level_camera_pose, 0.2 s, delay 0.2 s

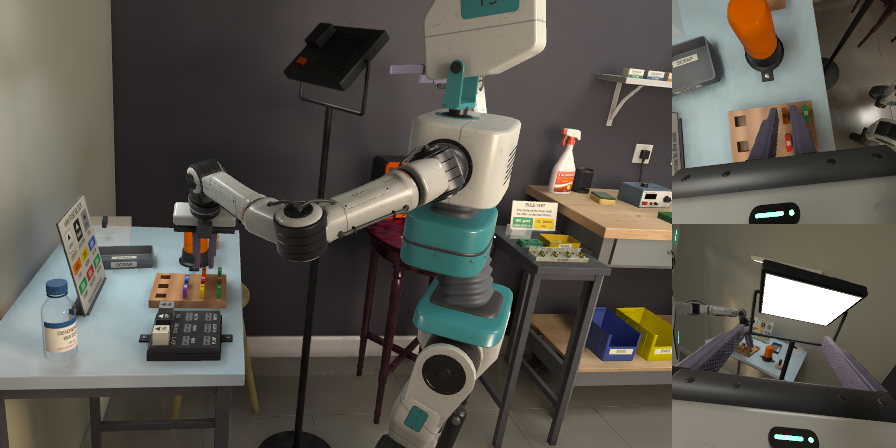R 222 93 1704, -85 7 -52, -52 -8 85, 128. L -255 536 1221, -8 91 42, 98 0 18, 19. Base. Camera 597, 3 32 95, 99 -10 0
R555523676415507448448492585128 L436634555492591542598500518019 B500500500

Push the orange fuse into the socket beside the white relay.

L436639555
